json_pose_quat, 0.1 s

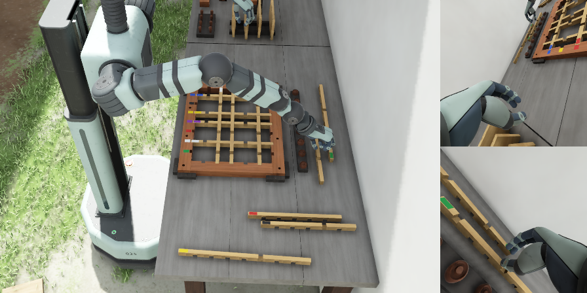R 700 -158 52, 10 0 -99, 99 0 10, 17, tips 12 24 105, 20 54 106, 5 54 106, -9 34 56. L 437 397 151, 0 0 -100, -90 43 0, 17, tips 12 -25 104, 20 -54 105, 6 -54 105, -8 -34 56. Base. Camera 397 -1126 1160, -2 65 -76, 100 4 1
{"right": {"position": [0.700, -0.158, 0.052], "rotation": [0.036, 0.707, 0.705, 0.037], "gripper": 0.017, "thumb": [0.012, 0.024, 0.105], "index": [0.020, 0.054, 0.106], "middle": [0.005, 0.054, 0.106], "ring": [-0.009, 0.034, 0.056]}, "left": {"position": [0.437, 0.397, 0.151], "rotation": [0.000, 0.534, -0.845, 0.001], "gripper": 0.017, "thumb": [0.012, -0.025, 0.104], "index": [0.020, -0.054, 0.105], "middle": [0.006, -0.054, 0.105], "ring": [-0.008, -0.034, 0.056]}, "base": [0.000, 0.000, 0.000]}

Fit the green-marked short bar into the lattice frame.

{"right": {"position": [0.698, -0.160, 0.043], "ring": [-0.009, 0.034, 0.055]}, "left": {"index": [0.020, -0.054, 0.106]}}
